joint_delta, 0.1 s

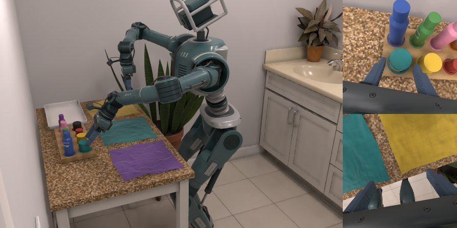R joints 108 42 -101 119 -78 85 -107, 377 -139 158, 0 0 -100, 4 -100 0, 104. L joints 99 49 -116 104 50 -55 78, 577 245 74, 62 5 -78, 7 -100 -1, 55. Torso joints 363. Base. Camera 478 1645 785, -17 -90 -40, -98 19 -1

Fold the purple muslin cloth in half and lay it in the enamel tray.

R496472501484500495544497 L514510505521512484492500 B500500500
